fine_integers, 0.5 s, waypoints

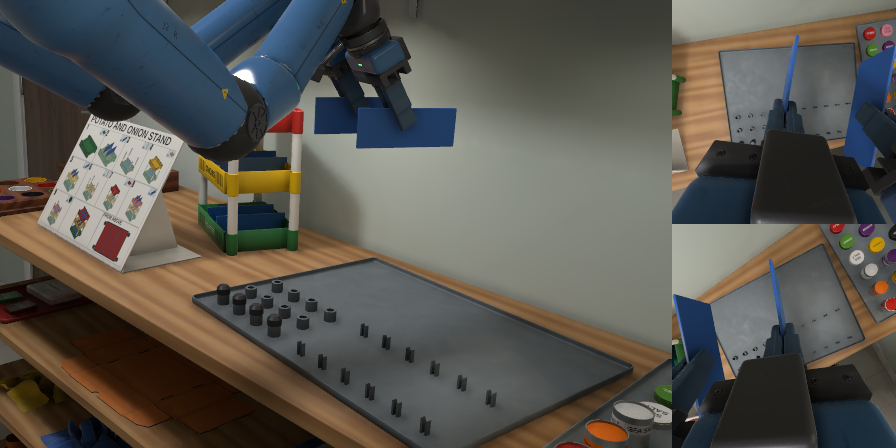R 742 -69 382, 49 -19 -85, -36 -93 0, 7. L 773 56 383, 50 -20 -84, -36 -93 0, 7. Base. Camera -126 -790 527, 69 67 -27, 71 -70 6
74201,-6859,38204,28777,-5397,8226,707,77272,5585,38307,28699,-5363,8326,707,0,0,0

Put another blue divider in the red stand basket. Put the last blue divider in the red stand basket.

74275,-6817,38278,28764,-5393,8231,0,77325,5651,38342,28685,-5360,8333,0,3999,14842,-37
